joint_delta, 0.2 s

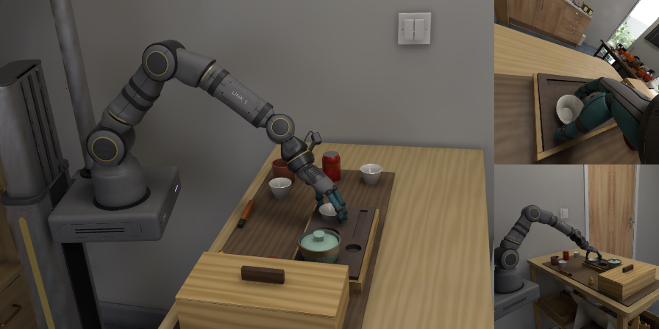R joints 1 33 -15 93 -27 21 72, 597 -154 59, 20 12 -97, 55 -83 1, 73, tips 13 -3 105, 18 81 105, 4 84 105. Torso joints 516. Base. Camera 576 -1406 767, -12 90 -42, 99 9 -8

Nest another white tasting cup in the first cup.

R500500500500500500500499t500500500i500501500m500498500 B500500500
